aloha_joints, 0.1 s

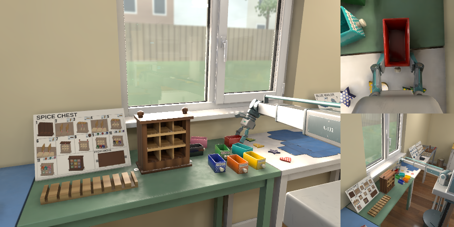R joints 19 84 227 227 28 -94 -108, 910 -189 836, 1 50 -87, 100 -3 0, 53. Torso joints 640. Base. Camera -250 652 1318, 92 -31 -23, -32 -95 0
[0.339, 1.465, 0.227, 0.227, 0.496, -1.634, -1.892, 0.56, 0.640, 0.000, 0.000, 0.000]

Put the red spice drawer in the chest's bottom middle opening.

[0.329, 1.506, 0.219, 0.219, 0.507, -1.646, -1.844, 0.45, 0.640, 0.000, 0.000, 0.000]
